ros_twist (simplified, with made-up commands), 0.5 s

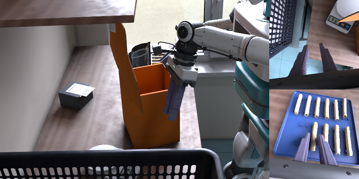R 288 -669 24, 69 -15 -70, -20 -98 0, 23. L 466 212 332, 27 11 -96, 8 -99 -9, 30. Base. Camera 693 1160 1045, -11 -84 -54, -98 17 -6

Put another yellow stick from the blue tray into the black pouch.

right_twist: {linear: {x: 0.003, y: -0.001, z: 0.036}, angular: {x: 0.00, y: 0.01, z: 0.01}}
right_gripper: {position: 0.012}
left_twist: {linear: {x: 0.000, y: 0.000, z: 0.000}, angular: {x: 0.00, y: 0.00, z: 0.00}}
left_gripper: {position: 0.030}
cmd_vel: {linear: {x: 0.000, y: 0.000}, angular: {z: 0.000}}
